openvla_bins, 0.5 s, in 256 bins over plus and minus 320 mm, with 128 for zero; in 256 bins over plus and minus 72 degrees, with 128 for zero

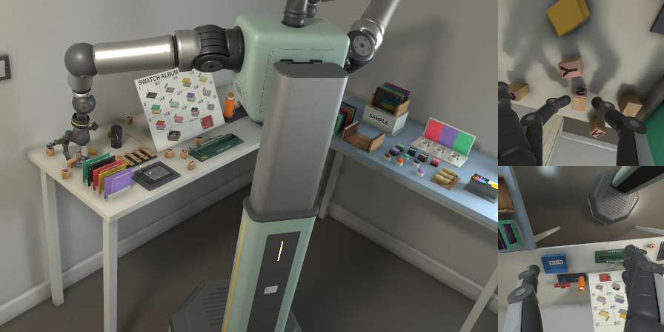R 175 -373 1940, -15 83 54, -65 33 -69, 126, tips 0 -75 145, 23 74 147, 0 74 147, -23 74 147. L -634 -22 1801, -32 82 47, 81 50 -32, 32, tips 0 26 145, 23 -102 129, 0 -24 146, -23 -101 130. Base. Camera 1074, 15 -83 -54

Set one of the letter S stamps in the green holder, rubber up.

128 128 128 128 128 128 255 128 128 128 128 128 128 128 128 128 128 128 128 130 130 130 92 111 143 64 128 128 128 128 128 128 128 128 128 128 128 128 128 128 128
